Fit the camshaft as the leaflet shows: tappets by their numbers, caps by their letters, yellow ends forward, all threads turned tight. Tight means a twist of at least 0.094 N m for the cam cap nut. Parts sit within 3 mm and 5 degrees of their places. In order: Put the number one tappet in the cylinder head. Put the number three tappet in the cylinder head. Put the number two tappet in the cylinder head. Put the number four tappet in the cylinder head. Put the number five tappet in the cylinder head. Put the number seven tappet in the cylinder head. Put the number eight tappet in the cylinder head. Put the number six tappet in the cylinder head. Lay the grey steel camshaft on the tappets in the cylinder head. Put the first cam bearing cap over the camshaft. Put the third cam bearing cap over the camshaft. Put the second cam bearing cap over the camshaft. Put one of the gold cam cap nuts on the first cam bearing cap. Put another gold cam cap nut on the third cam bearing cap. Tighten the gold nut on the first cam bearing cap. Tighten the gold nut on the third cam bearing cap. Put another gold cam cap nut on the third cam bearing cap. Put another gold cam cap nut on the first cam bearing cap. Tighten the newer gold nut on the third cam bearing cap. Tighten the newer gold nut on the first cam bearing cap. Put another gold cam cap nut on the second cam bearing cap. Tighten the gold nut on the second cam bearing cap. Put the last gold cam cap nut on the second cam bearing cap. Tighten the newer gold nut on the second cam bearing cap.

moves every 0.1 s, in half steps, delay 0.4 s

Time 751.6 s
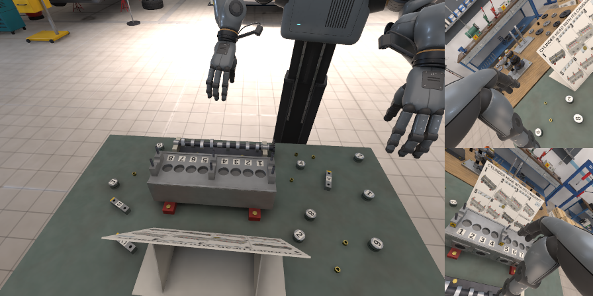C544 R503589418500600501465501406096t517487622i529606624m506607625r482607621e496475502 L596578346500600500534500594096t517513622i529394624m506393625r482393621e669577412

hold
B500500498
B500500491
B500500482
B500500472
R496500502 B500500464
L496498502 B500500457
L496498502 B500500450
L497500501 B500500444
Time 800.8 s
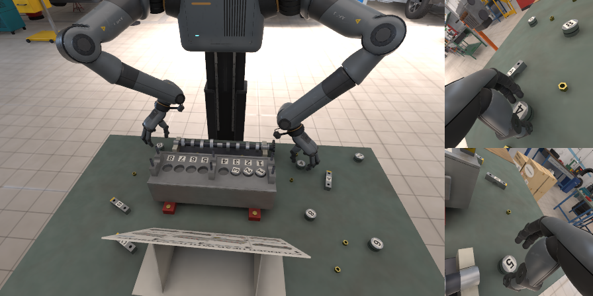C544 R427659436500600500423500436060t517509623i527585625m506585625r487540567e402550410 L580668405500600499419500558045t517484624i526422625m506422624r487460566e606548408

L502498501t500491500i499509500m500510500
Lt500497500i500502500m500502500
L502500501t501487498i500506499m500506498r500500498
L502502501t500497500i500505500m500504500r500500501
Lt500497500r500500501
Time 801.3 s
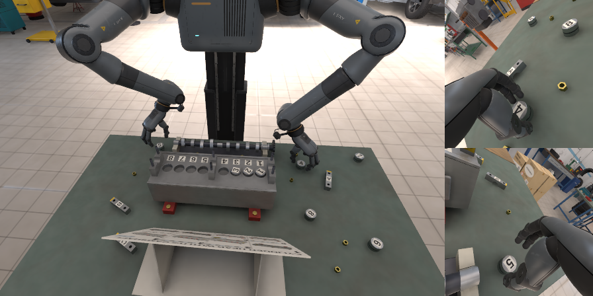C544 R427659436500600500423500436060t517509623i527585625m506585625r487540567e402550410 L580668405500600500419500558039t517481624i526425625m506426625r487460566e606548408

Lt500495499i500503499m500502499r500500501
Lt501483495i500506498m500506497r500500497
Lt502477493i499509497m500508496
Lt502481494i499509498r500500497
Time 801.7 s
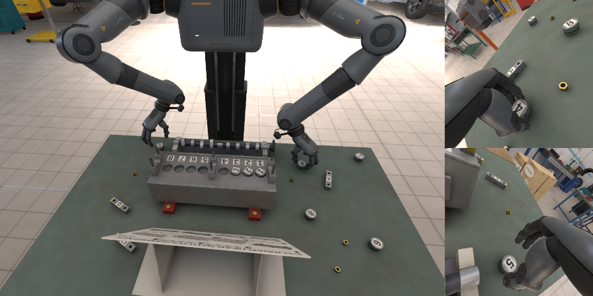C544 R427659436500600500423500436060t517509623i527585625m506585625r487540567e402550410 L580668405500600499419500558030t517477624i526430625m506430625r487460567e606548408

Lt502481495i499511498m500510497r500500497
Lr500500497
L500494500t502482495r500500497
L500472500500502500500t501483496i499509498m500509498r500500497
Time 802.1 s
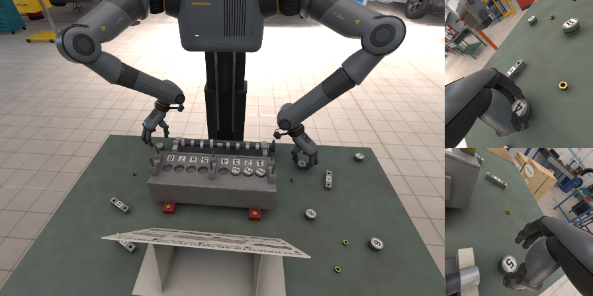C544 R427659436500600500423500436060t517509623i527585625m506585625r487540567e402550410 L580668405500600500419500558027t517473623i526430624m506430624r487460564e606548408

L498442499500508500500t501485496i499508498m500508498
L490410497500518500500t501486497m500507498r500499497
L482390494500524500500t501487497i500507498
L465384489500528500500t501488497i500506498m500506498
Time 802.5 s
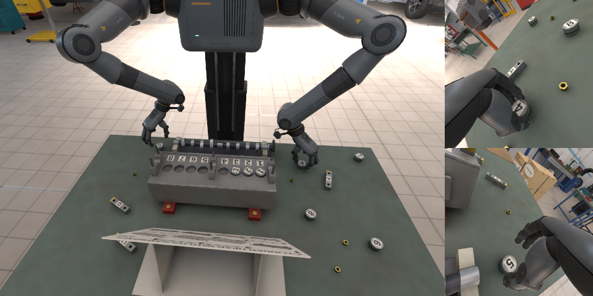C544 R427659436500600500423500436060t517509623i527585625m506585625r487540567e402550410 L580667405500600500419500558027t517474623i526430625m506430624r487460561e607548408

L452390483500530500500t501489497i500505499r500499499
L453418481501524498500e503446511
L457448482501518498500t502488497i500506499r500499499e491470492
L457462482500514500500t502487497i499507499e488482486
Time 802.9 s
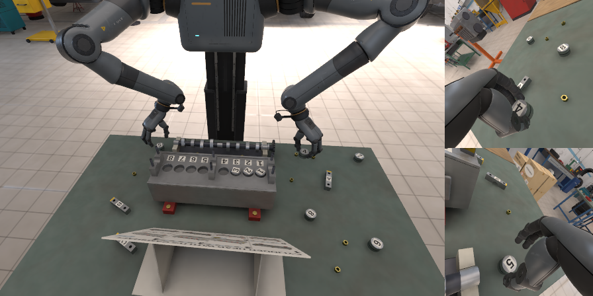C544 R427659436500600500423500436060t517509623i527585625m506585625r487540567e402550410 L577647404500600500428500569027t517474623i526430624m506430624r487459557e612533411

L456466483501514503500t501486497m500507498e469470466
L442464477500518500500e440458432
L415458463500524500500t501487497e424468427
L392462455500528500500e428478434
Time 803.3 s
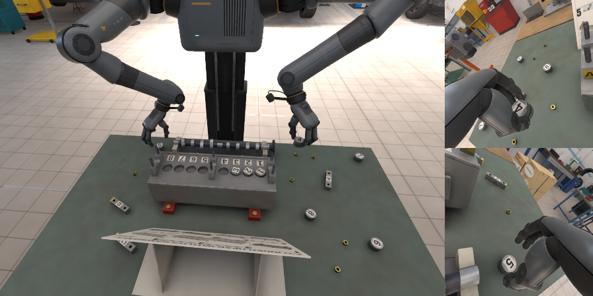C544 R427659436500600500423500436060t517509623i527585625m506585625r487540567e402550410 L566629400500600500441500581028t517474623i526430625m506430624r486458556e613519413

L382470451500530500500t501489497i500506498m500506498
L381478453500530500500t501489498
L381484453500530500500t501490498i500505499m500505498
L381494453500532500500t501488497i500506499m500506498
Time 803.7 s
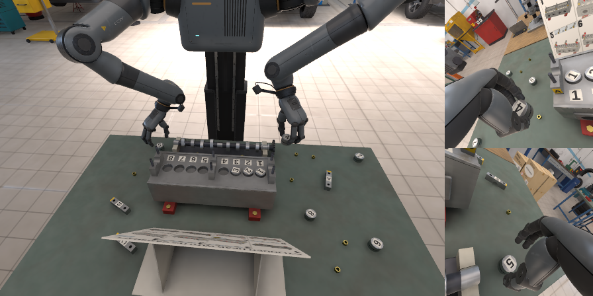C544 R427659436500600500423500436060t517509623i527585625m506585625r487540567e402550410 L548621393500600500456500590027t517474623i526430625m506430624r486457556e599512399

L381506453499532502500t501487497
L393526457499530502500
L414550465501526503500
L444562476501522503500
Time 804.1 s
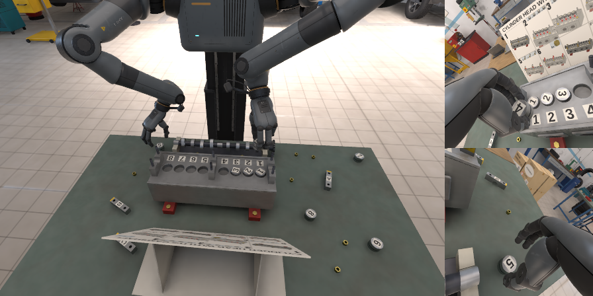C544 R427659436500600500423500436060t517509623i527585625m506585625r487540567e402550410 L525618384501600500476500597028t517475623i526430624m506431624r486457556e585512390

L477560488499516502500
L495544497499510502500
L502520501
hold
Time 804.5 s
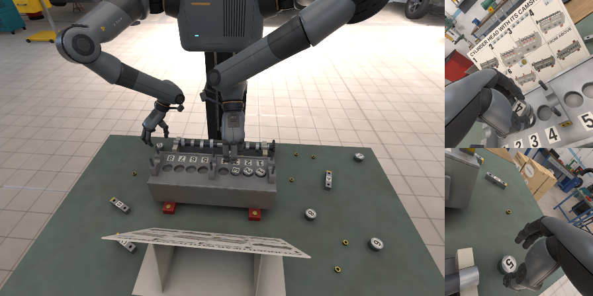C544 R427659436500600500423500436060t517509623i527585625m506585625r487540567e402550410 L502627375500600500499500600028t517475623i526430625m506430624r486457556e566521383

hold
hold
hold
L503500499
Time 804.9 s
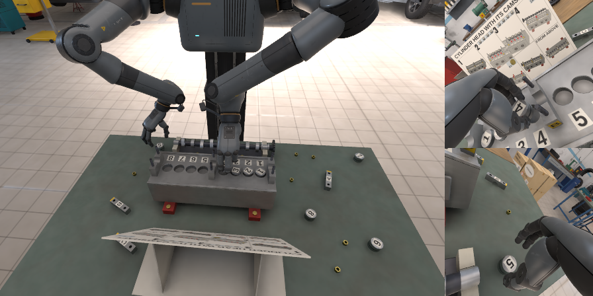C544 R427659436500600500423500436060t517509623i527585625m506585625r487540567e402550410 L501633375500600500503500600028t517475623i526430625m506430624r486457556e565525382

hold
hold
hold
L495500501
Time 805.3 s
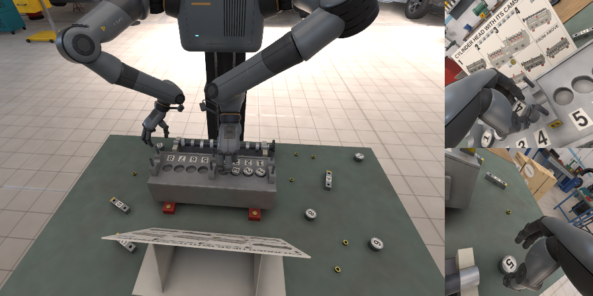C544 R427659436500600500423500436060t517509623i527585625m506585625r487540567e402550410 L501633375500600500503500600028t517475623i526430625m506430624r486457556e565525382

L489504503
L491510504
L496516502
L500518500
L501518498
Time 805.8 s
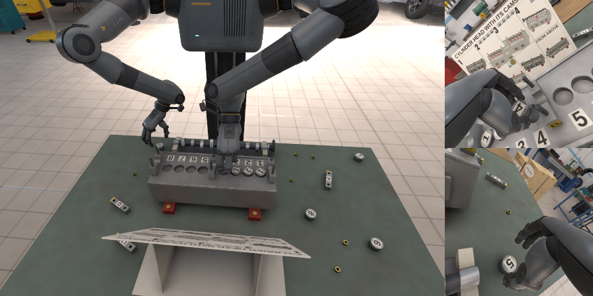C544 R427659436500600500423500436060t517509623i527585625m506585625r487540567e402550410 L500633375500600500503500600028t517475623i526430625m506430624r486457556e565525382

L500516500
L499516502
hold
L500502500
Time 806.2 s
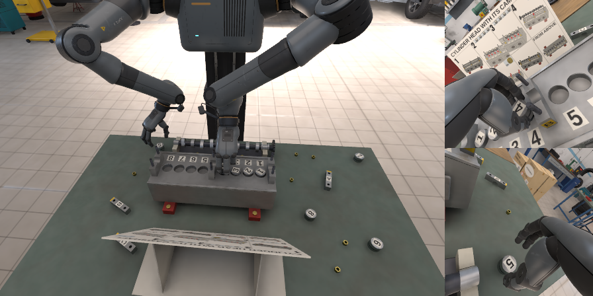C544 R427659436500600500423500436060t517509623i527585625m506585625r487540567e402550410 L500637375500600500503500600028t517475623i526430625m506430624r486457556e563528382

hold
hold
R499514502t500506500i500495500m500495500 Lt500494499i500503500m500503499
R496528502e513520498 L500498500t500499500i500501500m500501500
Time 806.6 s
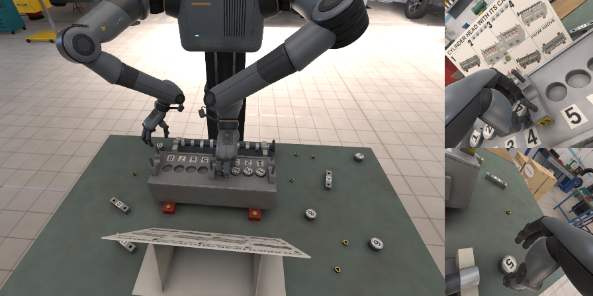C544 R427659436500600500423500436060t517509623i527585625m506585625r487540567e402550410 L499639375500600500503500600028t517475623i526430625m506431624r486457556e562530382

R498532503i500495500m500495500e519522495 Lt500501500i500499500m500499500
R499530502t500503500i500498500m500498500e514522499 L500498500t500501500i500498500m500498500
R499526502t500510499i500495500m500495499r500500498e511518502 Lt500502500i500497500m500498500
R500520500t500501500i500499500m500499500r500499500e508514502 Lt500502500i500497500m500497500
R499512502r500500501e504508500 L500498500t500509500i501492500m500492500r500501504
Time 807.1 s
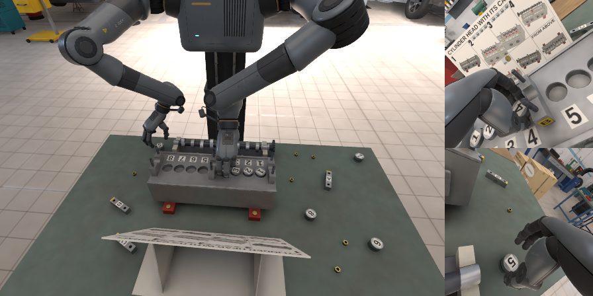C544 R427662436500600500423500436052t517512623i527581625m506582625r487540567e403553410 L499639375500600500503500600029t517475623i526430625m506430624r486457556e562530382

Rr500500501 L500494500t500514500i501488500m500487500r500501505
L500470500500496500500r500501505
L503444502500492500500m500494500r500501506
L518418506500484500500r500501505
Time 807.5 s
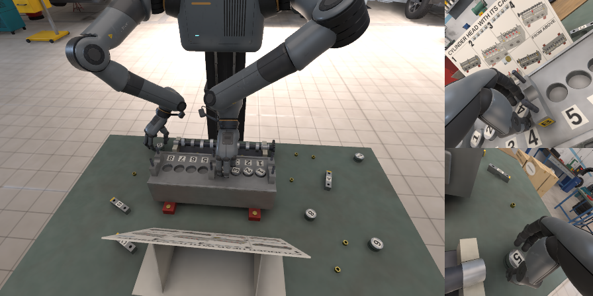C544 R427668436500600500423500436041t517519623i526577625m506578624r487540566e406557410 L499639375500600500503500600034t517477624i526427625m506428625r486457556e562530382

L535404511500474500500r500501504
R502498501 L567416521501470498500
L597440529501468498500r500500501
L616474532500468500500
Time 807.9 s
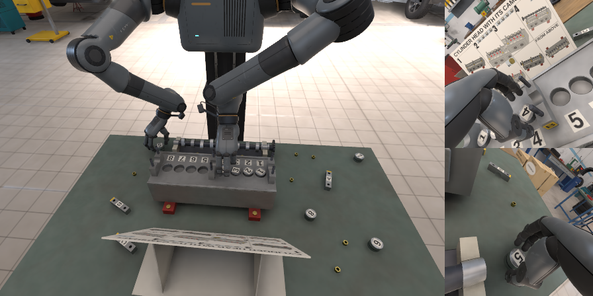C544 R427668436500600500423500436046t517516623i526578625m506579625r487540567e406557410 L500633375500600500500500600059t517490624i527415625m506415625r487459562e564525382

L624502534500468500500
L623522536501468498500
L619530535501468498500e568504543
L617532534501468498500
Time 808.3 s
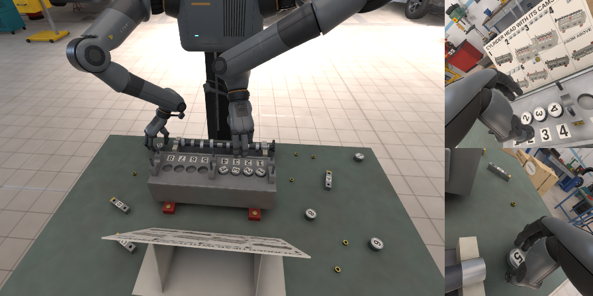C544 R427668436500600500423500436046t517515623i526578625m506579625r487540567e406557410 L516614380499600500476500597060t517492624i527415625m506415625r487460566e582512389

L617534534501468498500
L617534534500468500500
L619534535500468500500
L617534534501468498500
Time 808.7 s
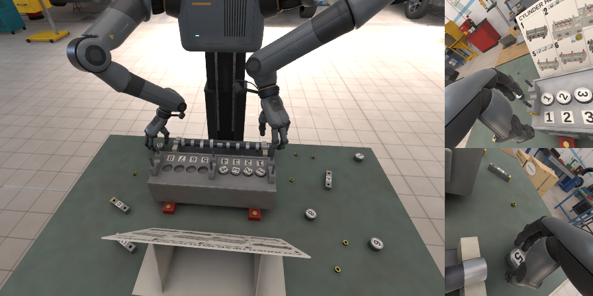C544 R427668436500600500423500436046t517515623i526578625m506579625r487540567e406557410 L540618386499600500456500590060t517492624i527415625m506415625r487460566e595512396

L614534535501468498500e560512598
L614534535500468500500e557516615
L617534534498468499500e542512606
L620534534499468497500
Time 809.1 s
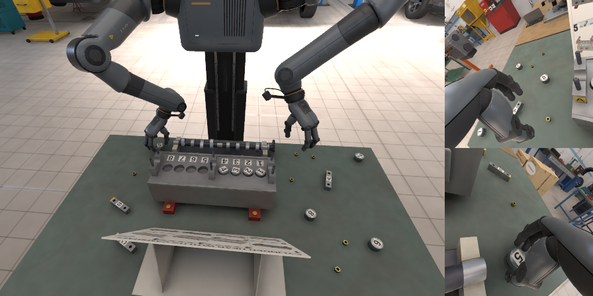C544 R427668436500600500423500436046t517515623i526578625m506579625r487540567e406557410 L566626393499600500436499577060t517492624i527415625m506415625r487460566e610513411

L618534533500468500500
L614534531500470500500
L613536532501470498500
L613540532500468500500
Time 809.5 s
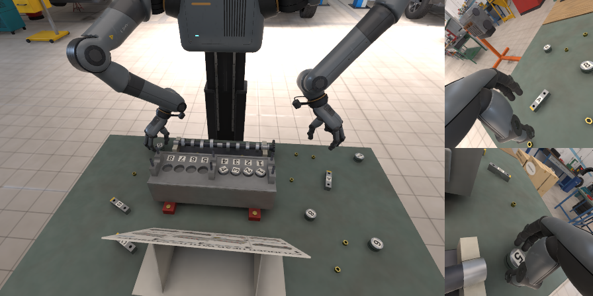C544 R427668436500600500423500436046t517515623i526578625m506579625r487540567e406557410 L596634402500600500417500556060t517492624i527415625m506415625r487460566e623515437

L612546531500468500500
L600550527500470500500e502528480
L582552523501474498500
L554550515501480498500
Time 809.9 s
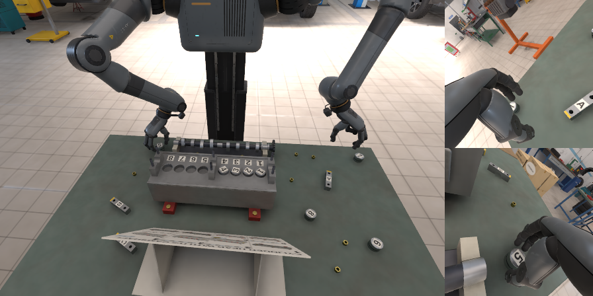C544 R427668436500600500423500436046t517515623i526578625m506579625r487540567e406557410 L618641408500600500408500538060t517492624i527415625m506415625r487460566e624514442

L526544506498486499500
L510524503
L502506501
L500500500501500498500
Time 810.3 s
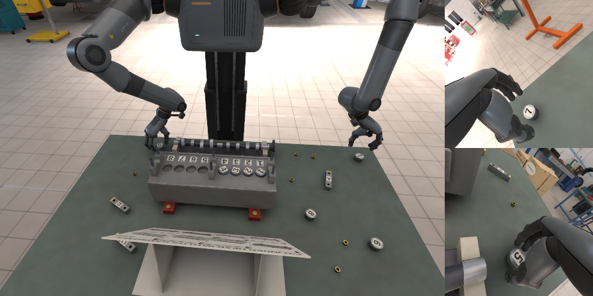C544 R427668436500600500423500436046t517515623i526578625m506579625r487540567e407557410 L642654414500600500401500514060t517492624i527415625m506415625r487460566e624522436

hold
hold
R499500497500502500500t500503500i500497500m500497500
Rt500509500i499492500m500491500
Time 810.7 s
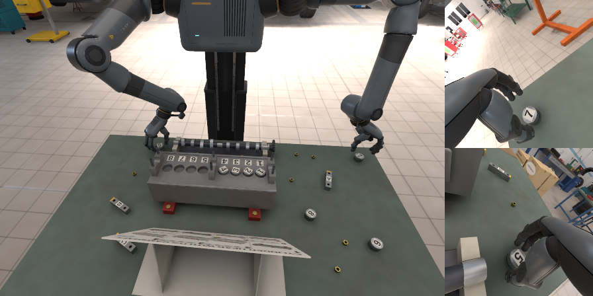C544 R427668436500600500423500436046t517515623i526578625m506579625r487540567e406557410 L644658414500600499400500510060t517492624i527415625m506415625r487460566e624525434

Rt500503500i500499500m500499500
R497502501t501512498i500495499m500495498r500500498
Rt500502500i500496500m500496500r500501500
R500502500t500498500r500500501
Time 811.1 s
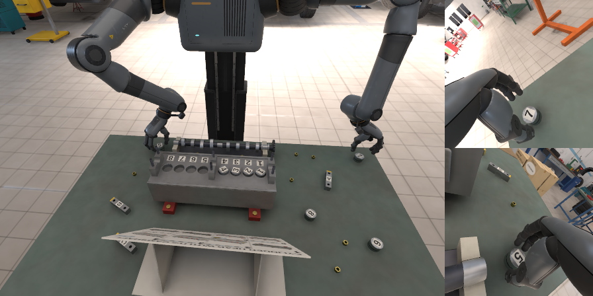C544 R427668436500600500423500437043t517517624i526577625m506577625r487540567e406557410 L644659414500600500400500510060t517492624i527415625m506415625r487460566e624525434

Rt499499500i500501500m500501500r500500501
Rt501512498i500496499m500497498r500500499
Rt502525493i499490497m500490496r500500497
Rt503528491i499486497m500487496
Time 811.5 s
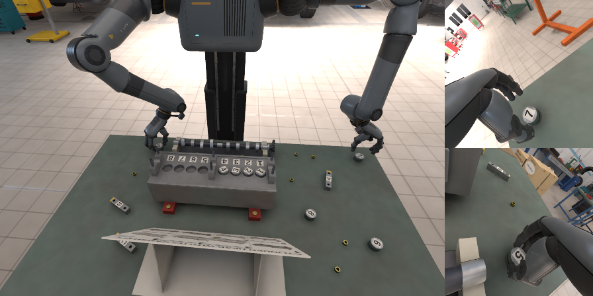C544 R426669436500600500423500437031t517524623i526571624m506571624r487541566e406557410 L644659415500600500400500510060t517492624i527415625m506415625r487460566e624525434

Rt502525492m500487496r500500497
R500494500t502523493r500500497
R500474500500498500500t502521493m500488496r500500497
R501448498500494500500t502519494i499490497m500490497r500500497
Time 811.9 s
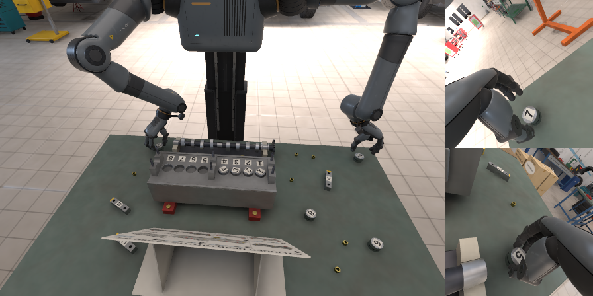C544 R427669436500600500423500437027t517527623i526570624m506570624r487540565e406557410 L644659415500600500400500510060t517492624i527415625m506415625r487460566e624525434

R508420491500486500500t502516496i499491498m500492498r500500497
R519402479500478500500t502514496i499492498
R536400463500476500500t502513497i499493499m500493498r500501498
R552410447500476500500t502512497r500501498
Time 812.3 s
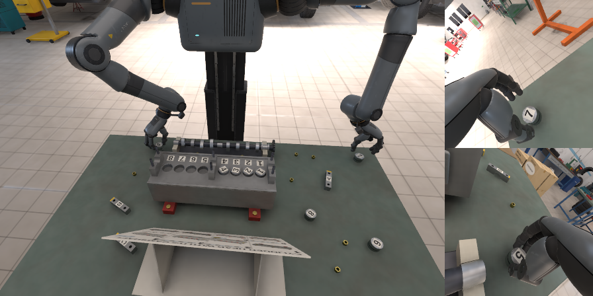C544 R427665436500600500423500436026t516527623i526569624m506570624r487540561e406553408 L644659414500600500400500510060t517492624i527415625m506415625r487460566e624525434

R566428432500474500500m500494498
R574446423500472500500t501512497i500494498r500501499
R579462417500474500500t501511497
R580474415500474500500r500501499e537454489
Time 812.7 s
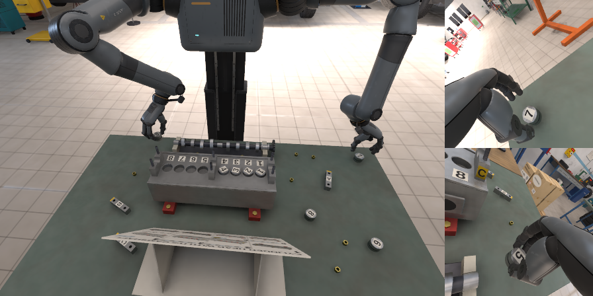C544 R432644429500600500434500425027t517526623i526570625m506570624r487541558e408533402 L644658415500600500400500510060t517492624i527415625m506415625r487460566e624525434

R582482413500474500500t501512497i499493499
R583488412498474499500t501515497i499492499m500493498
R584490413498474499500t502517496i499491498m500492498
R582490413498474499500t502518496i499490498m500491498
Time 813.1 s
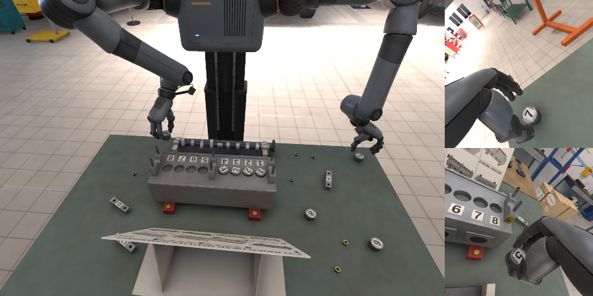C544 R449634412500600500451500413027t517526623i526570624m506570624r487542557e417519397 L644659415500600500400500510060t517492624i527415625m506415625r487460566e624525434

R576492419500476500500t502516496i499491498
R566498432500480500500t502514496i499492498m500492497
R548506450499486497500t501513497i499493498m500494498
R528514468499490497500t501511497i500494498
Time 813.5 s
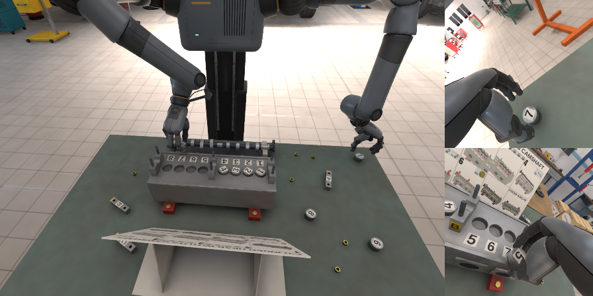C544 R464631395500600500466500406027t517526623i526570625m506570624r486543556e424514396 L644659415500600500400500510060t517492624i527415625m506415625r487460566e624525434

R511510486t501511498i500495499
hold
Rt501512497i500494499
R499500502
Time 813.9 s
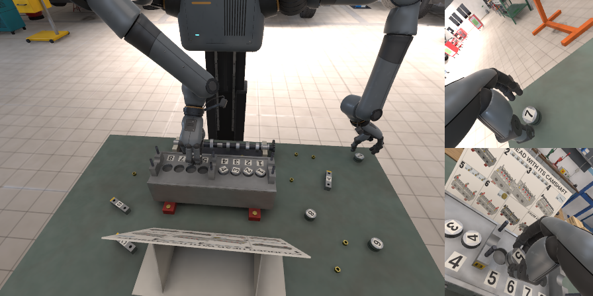C544 R479631379500600500481500402027t517526623i526569625m506569624r486543556e431513394 L644659414500600500400500510060t517492624i527415625m506415625r487460566e624525434

hold
R500500500
R503502499
R508510498
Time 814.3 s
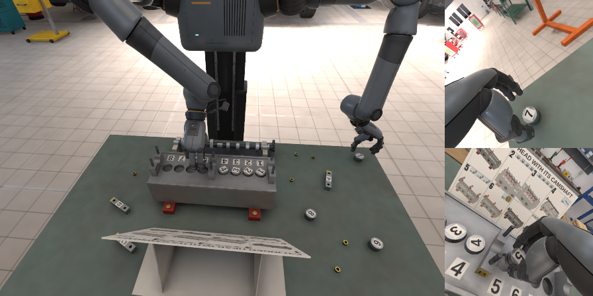C544 R480633377500600500483500401027t517525623i526570624m506569624r486543556e432514394 L644659414500600500400500510060t517492624i527415625m506415625r487460566e624525434

R510516499
R504518500
R500518500
R498516499
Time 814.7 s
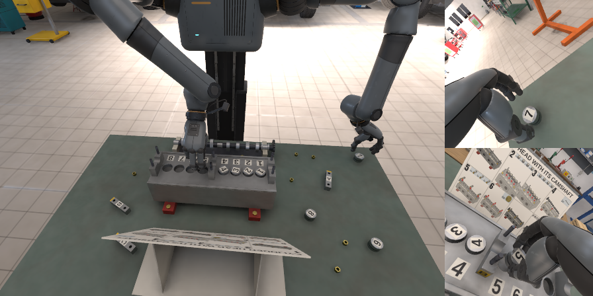C544 R481633377500600500483500401027t517526623i526570624m506570624r486543556e432514393 L644659414500600500400500510060t517492624i527415625m506415625r487460566e624525434

R500516500
R500516500
R500512500
L500500500
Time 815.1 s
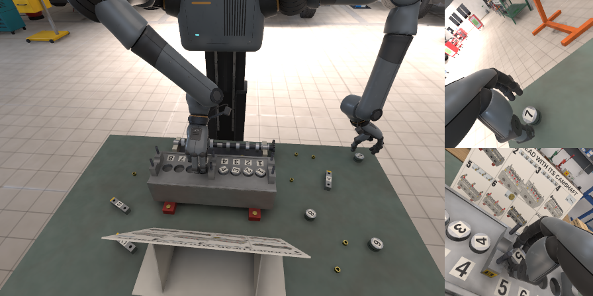C544 R482637377500600500483500401027t517526623i526570624m506570624r486543556e434518393 L644659414500600500400500510060t517492624i527415625m506415625r487460566e624525434

hold
hold
Rt502510498i500496499m500496499 L502512501t500497500i500502500m500503500
R500498500t500503500i500499500m500499500 L503528499t500495500i500504500m500505500
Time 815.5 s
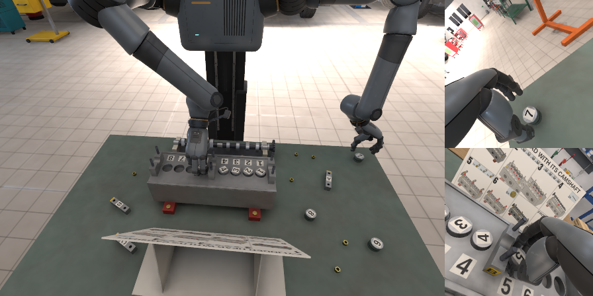C544 R482640377500600500483500401027t516525623i526569624m506569624r486543556e434521392 L644658415500600500400500510060t517492624i527415625m506415625r487460566e624525434

Rt500499500i500501500m500501500 L502534497t500495500i500504500m500505500
R501498498t500499500i500501500m500501500 L501532498t500496500i500505500m500504500
R500498500t500498500i500502500m500502500 L500526500t500497500i500501500m500502500
Rt500498500i500502500m500502500 L500520500t500490499i500505499m500505499r500500498
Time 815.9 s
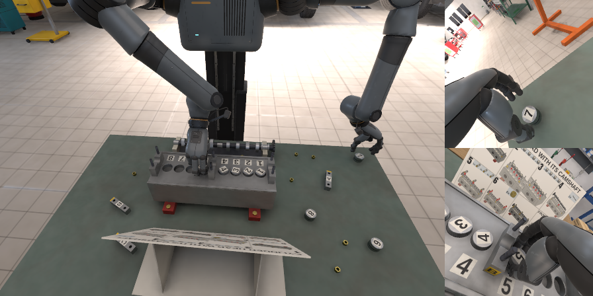C544 R482640377500600500483500401028t517525623i526569624m506570624r486543556e434521392 L644660415500600500400500510058t517490624i527416625m506416625r487460566e624526433

R499498502t500494500i501506500m500505500r500499502 L499512502t500499500i500501500m500501500r500500501
R499494502t500489500i501511500m500511500r500499505 Li500501500r500500501
R497472501t500487500i501512500m500512500r500498506 Lr500500501
R493444500r500498506
